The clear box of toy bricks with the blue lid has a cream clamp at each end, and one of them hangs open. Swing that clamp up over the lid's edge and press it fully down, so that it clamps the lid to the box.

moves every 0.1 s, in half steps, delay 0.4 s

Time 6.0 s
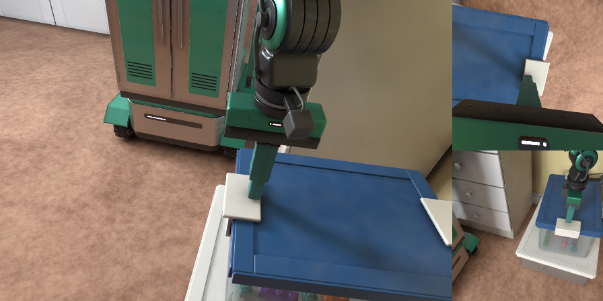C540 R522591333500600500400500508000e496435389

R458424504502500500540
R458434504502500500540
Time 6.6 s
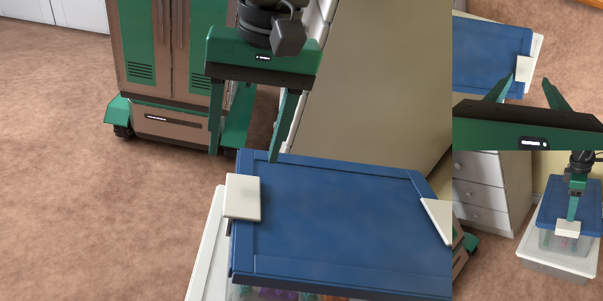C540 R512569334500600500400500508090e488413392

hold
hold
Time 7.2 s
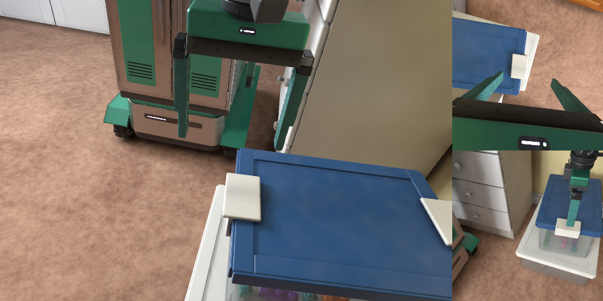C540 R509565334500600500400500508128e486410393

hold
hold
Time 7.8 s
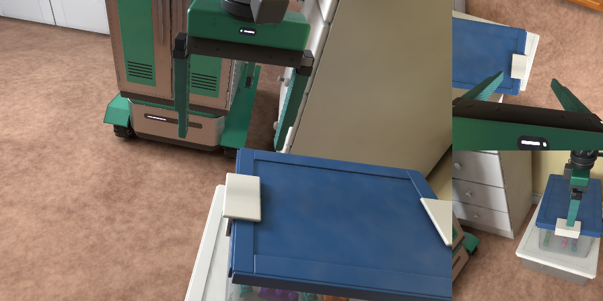C540 R509565334500600500400500508128e486410393

hold
hold
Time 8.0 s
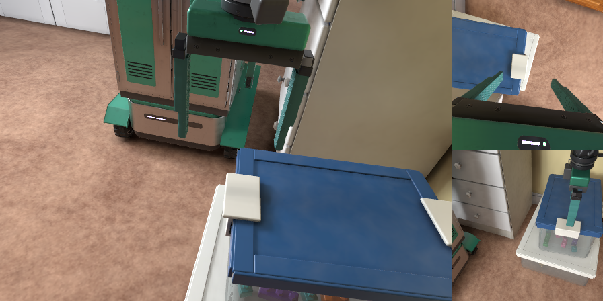C540 R509565334500600500400500508128e486410393

hold
hold
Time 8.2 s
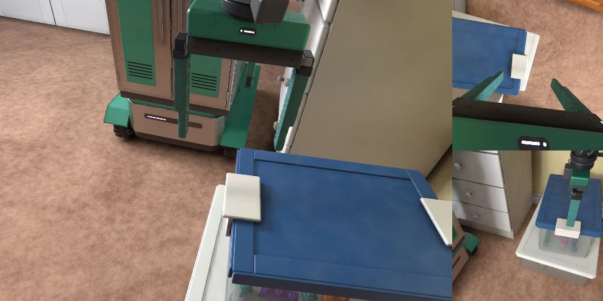C540 R509565334500600500400500508128e486410393

hold
hold
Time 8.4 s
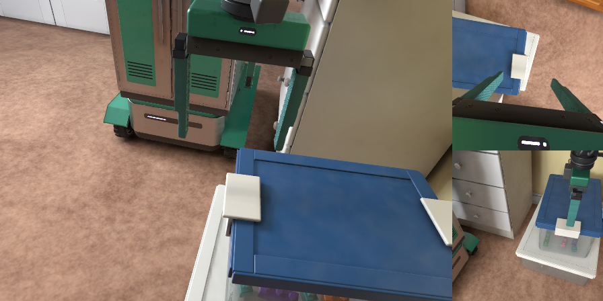C540 R509565334500600500400500508128e486410393

done
